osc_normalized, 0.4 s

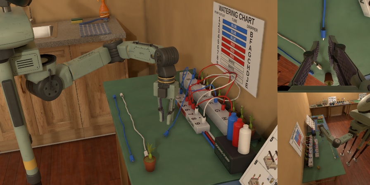R 630 -262 83, -7 -6 -100, 64 -76 0, 21. Base. Camera 133 -1215 720, 34 83 -44, 91 -41 -6

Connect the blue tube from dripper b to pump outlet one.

[0.063, 0.058, -0.252, 0.051, -0.064, 0.021, 0.65, 0.000, 0.000, 0.000]
